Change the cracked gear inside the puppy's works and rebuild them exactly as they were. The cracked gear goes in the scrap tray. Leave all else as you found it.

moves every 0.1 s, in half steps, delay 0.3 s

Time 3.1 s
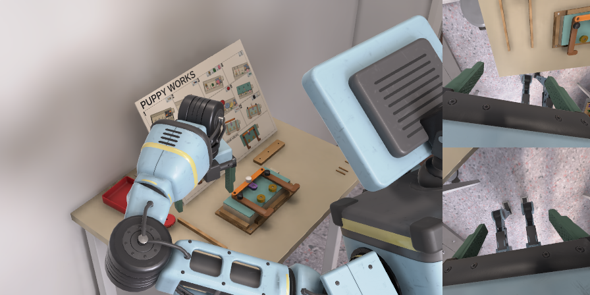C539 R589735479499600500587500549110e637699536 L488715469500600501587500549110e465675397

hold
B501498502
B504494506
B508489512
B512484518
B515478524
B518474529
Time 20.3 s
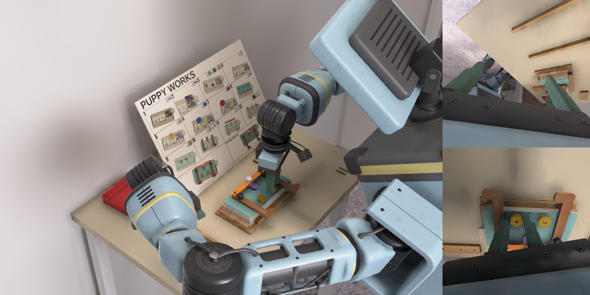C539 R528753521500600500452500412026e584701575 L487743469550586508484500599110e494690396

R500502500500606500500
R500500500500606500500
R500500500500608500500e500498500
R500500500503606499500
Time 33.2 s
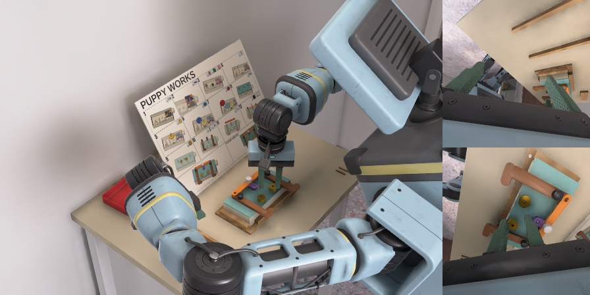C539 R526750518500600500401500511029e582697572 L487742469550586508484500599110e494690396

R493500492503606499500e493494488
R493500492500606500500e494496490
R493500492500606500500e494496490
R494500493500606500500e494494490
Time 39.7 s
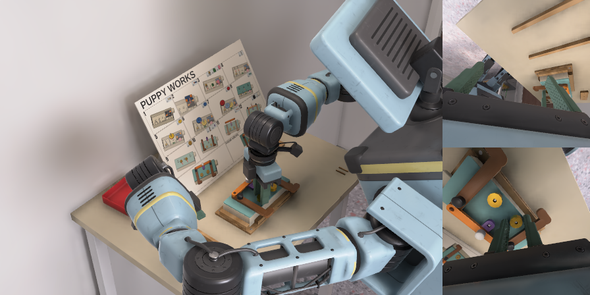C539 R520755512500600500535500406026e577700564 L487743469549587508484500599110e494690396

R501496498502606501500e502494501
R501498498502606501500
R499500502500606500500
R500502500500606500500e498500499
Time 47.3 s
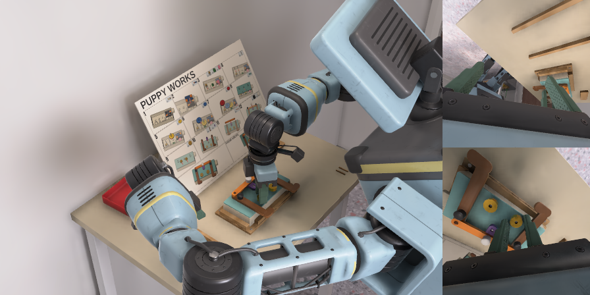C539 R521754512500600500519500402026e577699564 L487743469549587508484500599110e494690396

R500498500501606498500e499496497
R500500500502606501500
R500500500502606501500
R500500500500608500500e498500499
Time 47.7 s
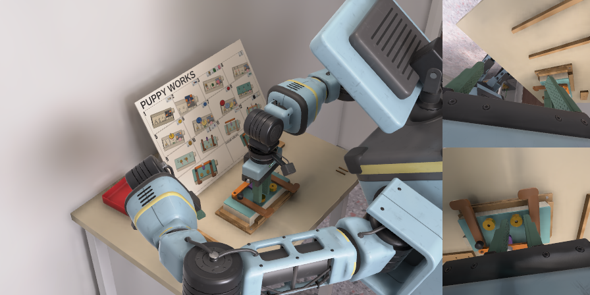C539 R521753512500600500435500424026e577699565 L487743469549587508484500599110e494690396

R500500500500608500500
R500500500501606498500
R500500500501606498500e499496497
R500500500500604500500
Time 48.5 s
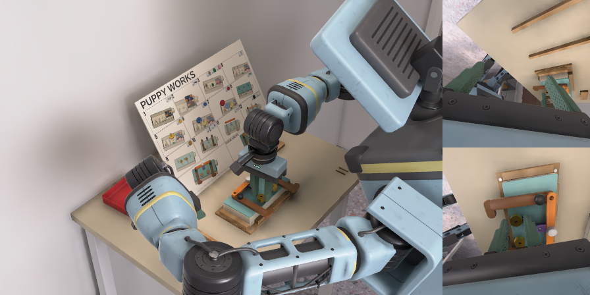C539 R521753512500600500423500564026e577698564 L487743469549587508484500599110e494689396

R500500500501606498500e497496496
R500500500501606498500
R500500500502606501500
R500500500502606501500e500496500
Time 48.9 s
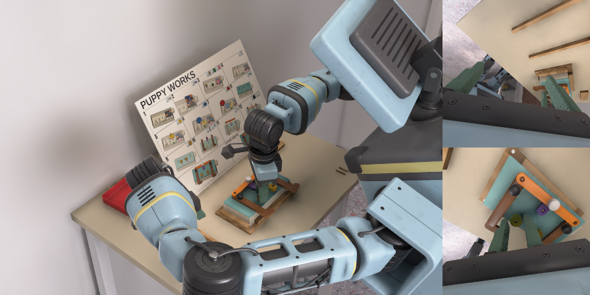C539 R520753512500600500481500598026e577699565 L487743469549587508484500599110e494690396

R500500500500606500500
R500502500500606500500
R500504500500606500500e500498500
R500504500502606501500
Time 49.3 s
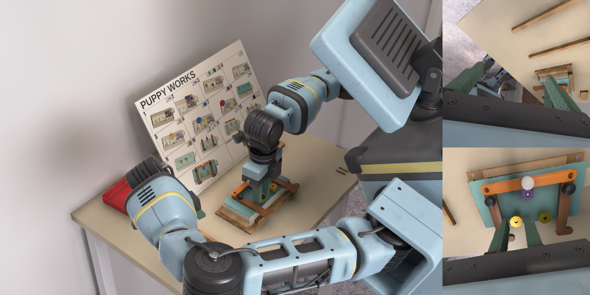C539 R521753512500600500564500577026e577698564 L487742469549587508484500599110e494690396

R500504500502606501500
R501504498500600500500e498500499
R500502500500564500500
hold
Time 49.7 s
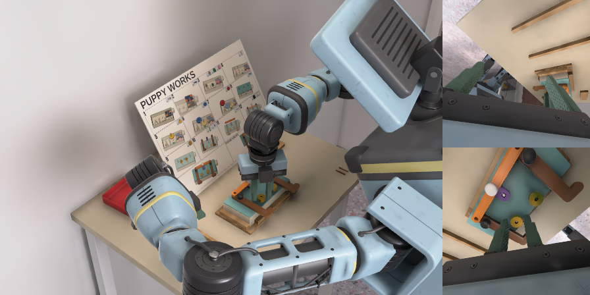C539 R521754512500600500600500509026e577697564 L487743469549587508484500599110e494689396

hold
R500500500500500500485
hold
hold
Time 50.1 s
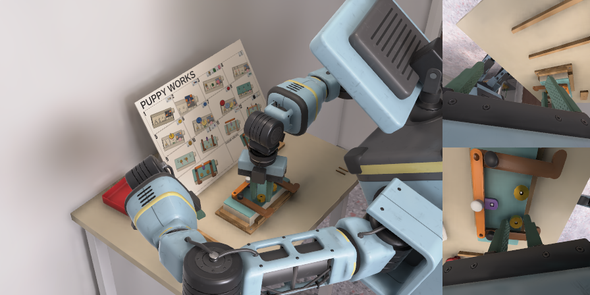C539 R521755512500600500596500471026e577698564 L487743469549587508484500599110e494690396

hold
R500500500500492500500
R500500500498456499500
R500500500498416499500
R500500500500398500500e502500501
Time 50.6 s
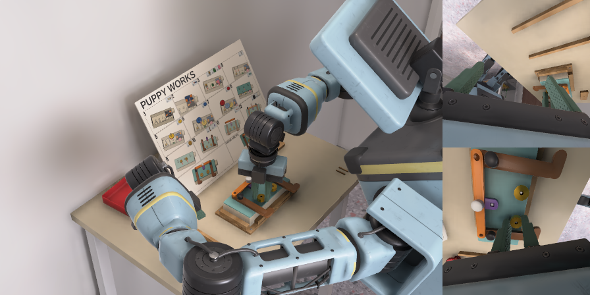C539 R521755512500600500596500471019e577698564 L487743469549587508484500599110e494690396

R500500500500394500500
R500500500500394500500
R500500500498394499500e500500500
R500500500498394499500
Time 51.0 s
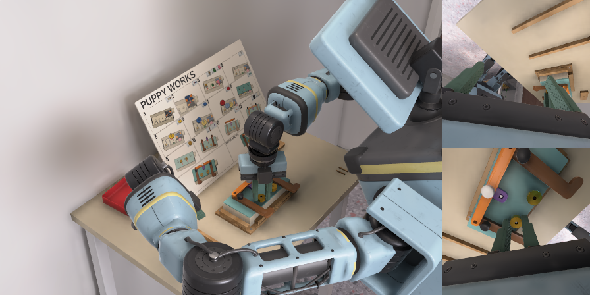C539 R521755512500600500598500521019e577698564 L487743469549587508484500599110e494690396

R500500500500394500500
R500500500500394500500
R500500500498392499500e500498500
R500500500498392499500
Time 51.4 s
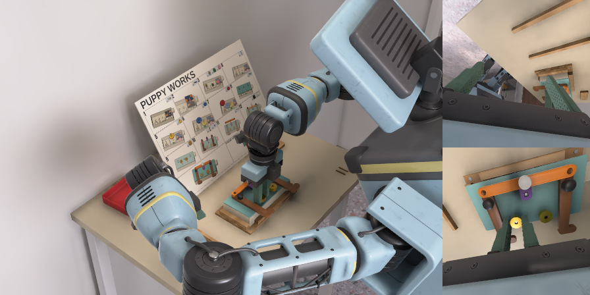C539 R521755512500600500554500584019e577698564 L487743469549587508484500599110e494690396

R500500500497394501500
R500500500497394501500e501500503
R500500500498394499500
R500500500500394500500
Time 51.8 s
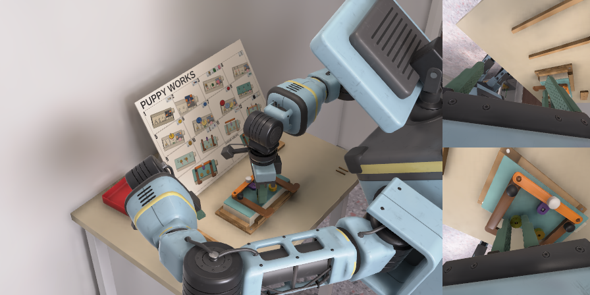C539 R521754512500600500479500598019e577699564 L487743469549587508484500599110e494690396

R500500500500394500500
R500500500498394499500e502498501
R500500500498394499500
R500500500498394499500
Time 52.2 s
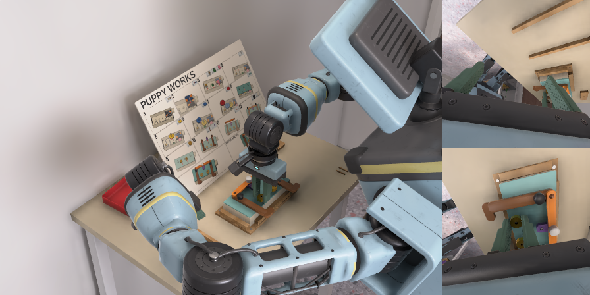C539 R521754512500600500416500554019e577699564 L487743469549587508484500599110e494690396

R500500500500394500500
R500500500500394500500e500496500
R500500500497394501500
R500500500497394501500
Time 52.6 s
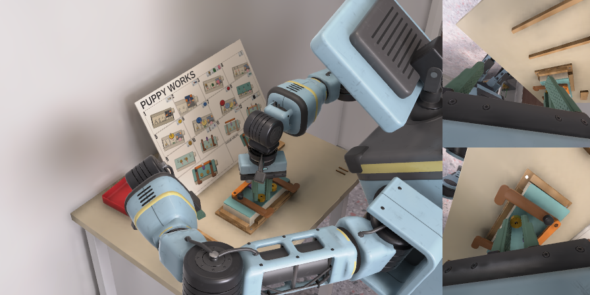C539 R521754512500600500402500479019e577700564 L487743469549587508484500599110e494690396

R500500500500394500500e500498500
R500500500500394500500
R500500500498394499500
R500500500498394499500e500500500
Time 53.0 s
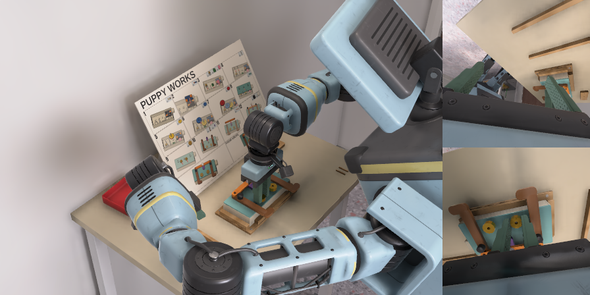C539 R521754512500600500446500416019e577700564 L487743469549587508484500599110e494690396

R500500500497400501500
R500500500497436501500
R500500500500478500500
R500500500500496500500
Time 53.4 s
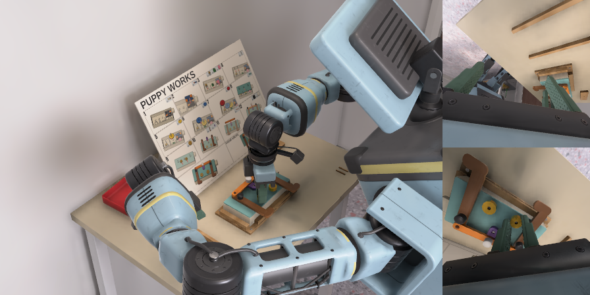C539 R521754512500600500521500402019e577700564 L487743469549587508484500599110e494690396

hold
R500500500500500500510
R500500500500500500507
hold
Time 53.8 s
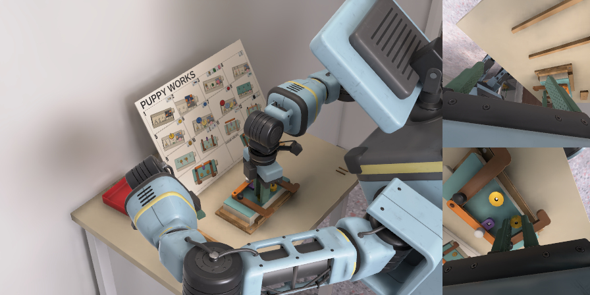C539 R521754512500600500548500412019e577700564 L487743469549587508484500599110e494690396

hold
R500500500500508500500
R500498500500544500500
R500498500500584500500e500494500
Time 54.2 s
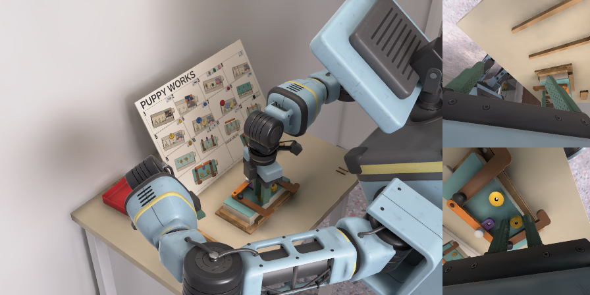C539 R521754512500600500548500412026e577700564 L487743469549587508484500599110e494690396

R500496500500602500500
R500496500500606500500
R500496500501606498500e497496496
R500498500503606499500
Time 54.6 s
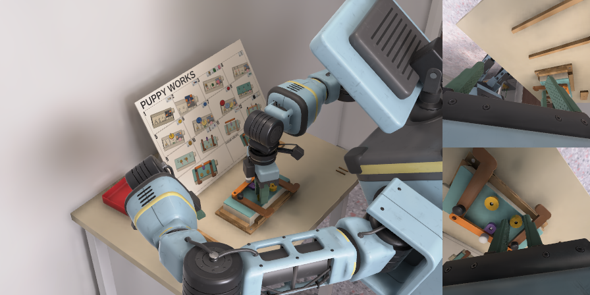C539 R521754512500600500518500402026e577699564 L487743469549587508484500599110e494690396

R500498500502606501500
R500500500500606500500e500498500
R500500500500608500500
R500500500502606501500
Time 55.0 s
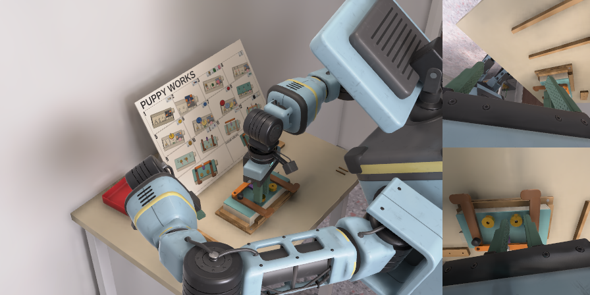C539 R520753512500600500444500417026e577699564 L487743469549587508484500599110e494690396

R501502498500606500500e498498499
R500502500500606500500
R499502502501608498500
R500504500501606498500e499500497
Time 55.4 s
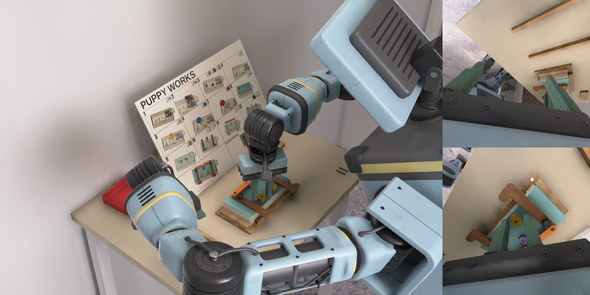C539 R521753512500600500404500472026e577699564 L487743469549587508484500599110e494690396

R500504500500606500500
R500504500502598501500
R500504500500564500500
R501500498500524500500
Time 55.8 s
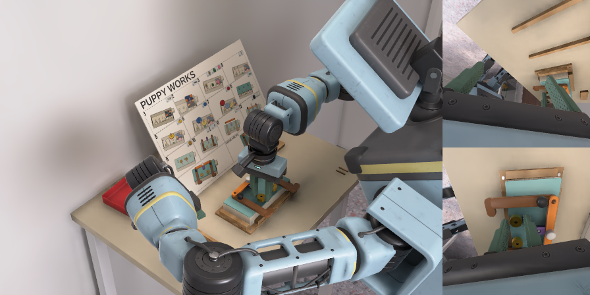C539 R520754512500600500413500548026e577699564 L487743469549587508484500599110e494690396

hold
R500500500500500500484
hold
hold
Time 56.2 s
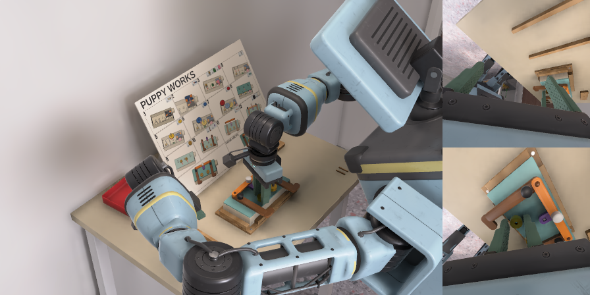C539 R521755512500600500453500588026e577699564 L487743469549587508484500599110e494690396

hold
R500500500500492500500
R500500500500456500500e500494500
R500500500500416500500
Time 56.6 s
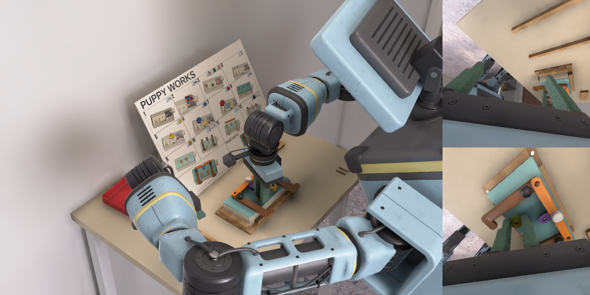C539 R521754512500600500453500588019e577699564 L487743469549587508484500599110e494690396

R500500500498398499500
R500500500498396499500e500500500
R500500500498394499500
R500500500500394500500
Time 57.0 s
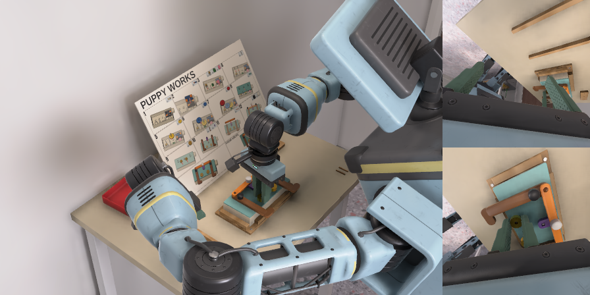C539 R521754512500600500428500569019e577699564 L487743469549587508484500599110e494690396

R500500500500394500500e500500500
R500500500498392499500
R500500500498392499500
R500500500498394499500e500498500
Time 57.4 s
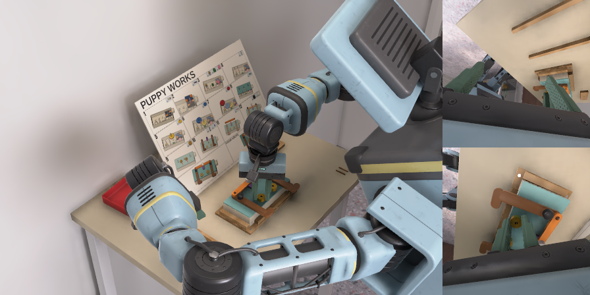C539 R521754512500600500400500508019e577699564 L487743469549587508484500599110e494690396

R500500500498394499500
R500500500499394502500
R500500500499392502500
R500500500498394499500e500498500
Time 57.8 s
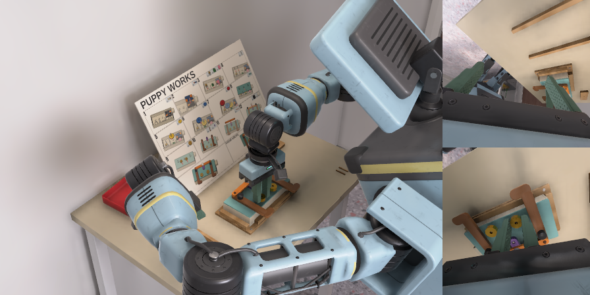C539 R521754512500600500430500428019e577699564 L487743469549587508484500599110e494690396

R500500500498394499500
R500500500498400499500
R500500500500436500500
hold
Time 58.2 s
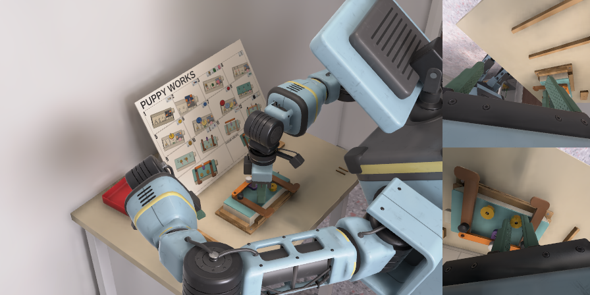C539 R521754512500600500501500400019e577699564 L487743469549587508484500599110e494690396

hold
hold
R500500500500500500510
R500500500500500500507
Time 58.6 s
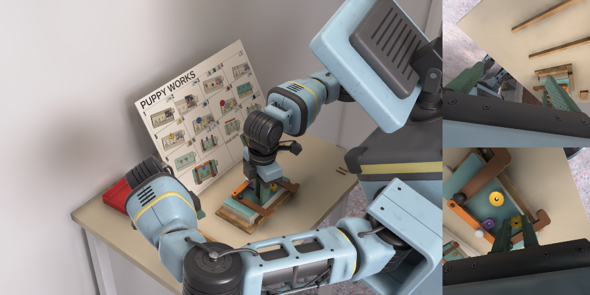C539 R521754512500600500547500412019e577700564 L487743469549587508484500599110e494690396

hold
hold
R500488500500524500500e500488500
R499466502500566500500e500476500
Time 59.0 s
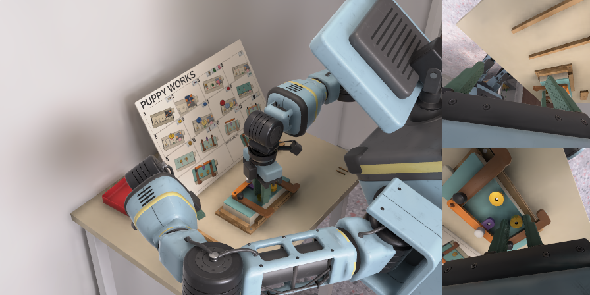C539 R521754512500600500547500412026e577700564 L487743469549587508484500599110e494690396

R497460505500594500500e503474504
R498474510500604500500e501482503
R499490511500606500512
R498498514502608501500
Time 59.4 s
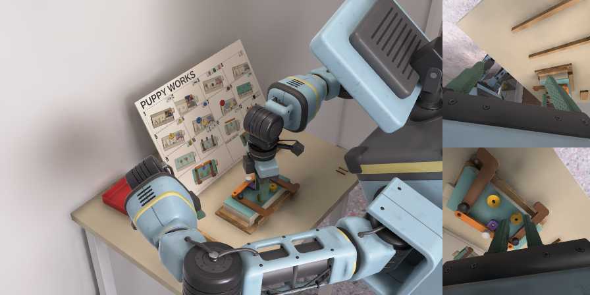C539 R520750512500600500518500402026e577697564 L487743469549587508484500599110e494690396

R498500514502608501514e504496506
R497500516500608500500e502496505
R497500516500608500512e502496505
R497502516501608498500e506494507
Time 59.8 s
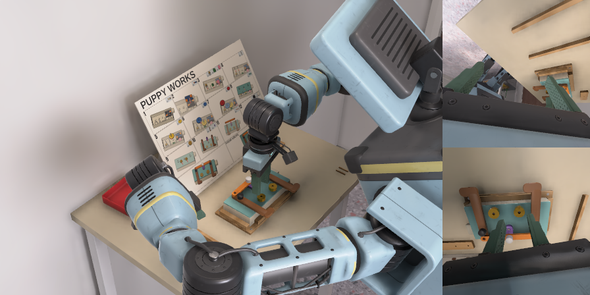C539 R520748514500600500443500418045e578695566 L487743469549587508484500599110e494690396

R498500514501606498512
R498500514500606500500
R498502514502606501511
R498502514503606499500e503494504
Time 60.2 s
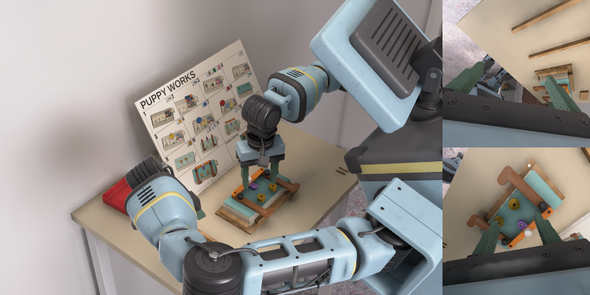C539 R519748517500600500404500473062e579694567 L487743469549587508484500599110e494690396

R498514510501582498512e505498504
R499534506500540500500
R501546503
R500544500
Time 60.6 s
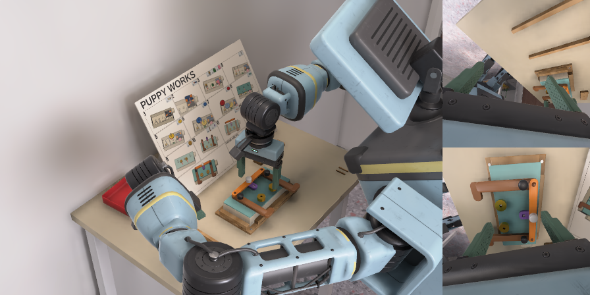C539 R519748520500600500412500548085e580694568 L487743469549587508484500599110e494690396

R501530498
R501514498
R500502500
hold
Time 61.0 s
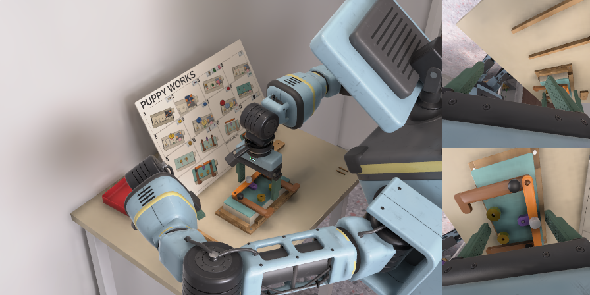C539 R519756521500600500422500563097e580698569 L487743469549587508484500599110e494690396

hold
hold
R499498502500500500482
hold
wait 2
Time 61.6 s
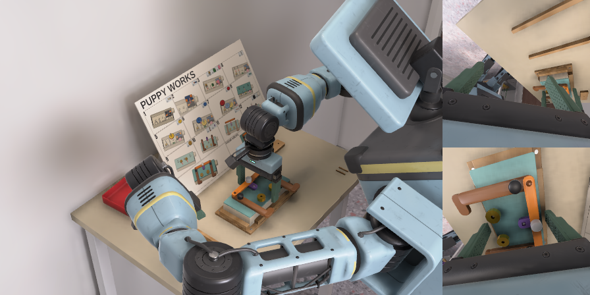C539 R519758521500600500422500563097e580699568 L487743469549587508484500599110e494690396

hold
R500494500
R500490500500498500490
R498490499
R500496500500500500500
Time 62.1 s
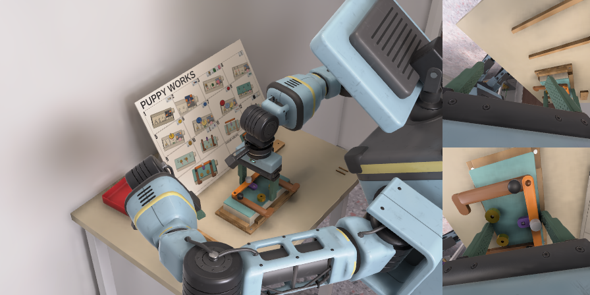C539 R519757521500600500422500563086e580699569 L487743469549587508484500599110e494690396

R500498500
R500498500
hold
hold
hold
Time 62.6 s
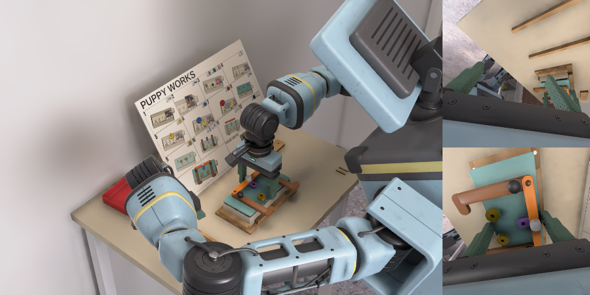C539 R519756521500600500422500563085e580698569 L487743469549587508484500599110e494690396

R500496500
R500492500
R500484500
R502476501
R505470504
R512470512
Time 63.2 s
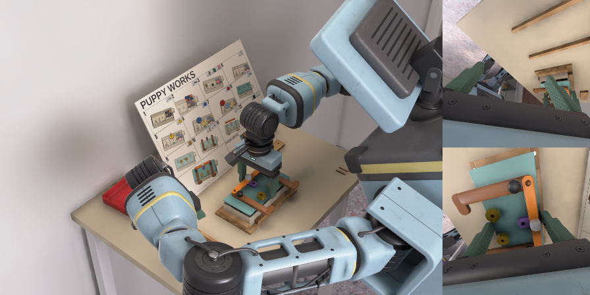C539 R518755521500600500422500563085e580698568 L487743469549587508484500599110e494690396

R531482537e529482541
R552494562
R562498574
R564500575 L503500508
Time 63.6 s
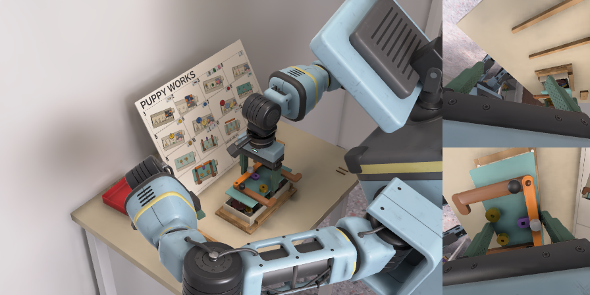C539 R520749523500600500422500562085e581695570 L487743469550587508484500599110e494690396

R562500574e567498563 L520502538
R562500574e570494558 L536504574500500500483
R563500577 L546504595
R564502575 L548504594500500500469
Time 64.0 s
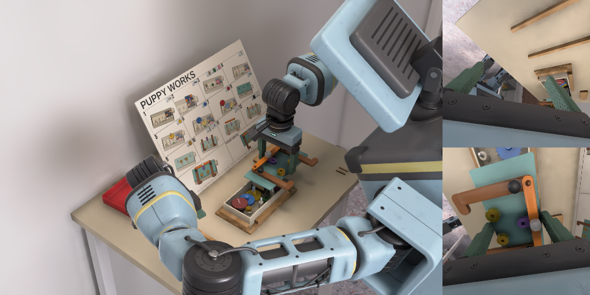C539 R533749539500600500422500563085e593694585 L487743470549587508484500599110e494690396

R562500574 L548504594
R560508570 L547504593502498501480e489492579
R545528550 L545510588e493492581
R527546528 L541518581500500500482e496498573
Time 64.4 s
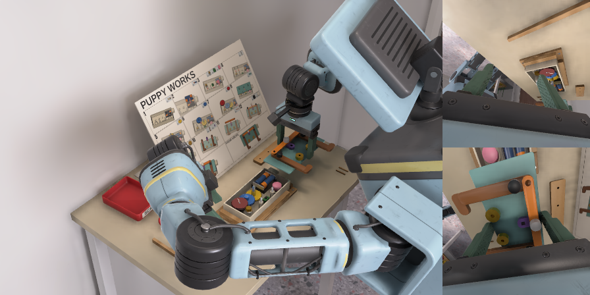C539 R547749555500600500422500562085e609694597 L497744490550587507485500599076e490688409

R508556511 L535530561
R501556503e500522500 L527534542
R501536498 L515524520
hold
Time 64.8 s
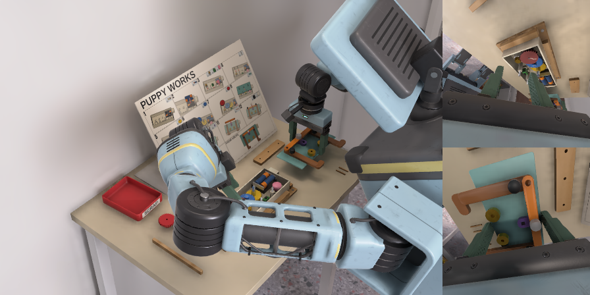C539 R555756564500600500422500563085e622697603 L506746508549587507484501599044e488687426

R500498500
hold
hold
hold
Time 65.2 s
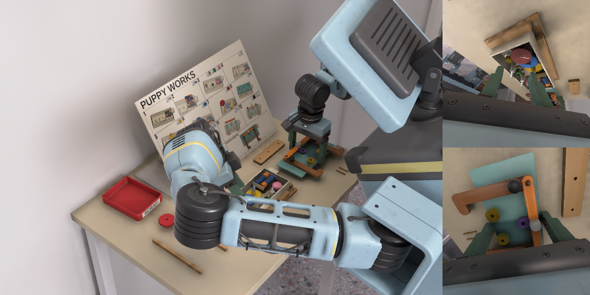C539 R555763564500600500422500563085e622701603 L509750512549587508484500599044e488690432

L501520503
L501536507500498500500
L502536505
L501524503
L500518500
